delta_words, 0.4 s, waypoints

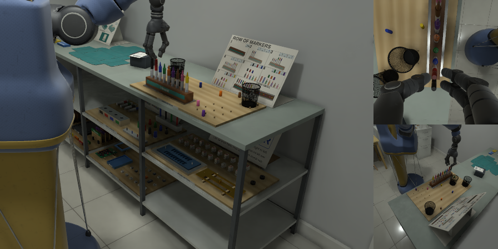R -132 467 1791, 0 100 0, -74 0 -67, 21, tips 0 -22 176, 15 21 178, -15 21 178. Base. Camera 1462, 2 43 90, 100 -4 0

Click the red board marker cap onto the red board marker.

R right 0 tipaway 0 close 15t500509501i500492500m500491500 B500500500
